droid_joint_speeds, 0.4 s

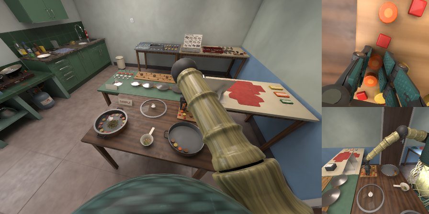R joints 104 -12 -26 68 41 -46 1, 908 -265 38, -1 0 -100, -46 -89 1, 25. Torso joints 749. Camera 133 -4 802, 72 -3 -69, -4 -100 0

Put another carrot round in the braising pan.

[0.23, -0.06, 0.03, 0.25, 0.01, -0.01, -0.09, 0.79, 0.000]
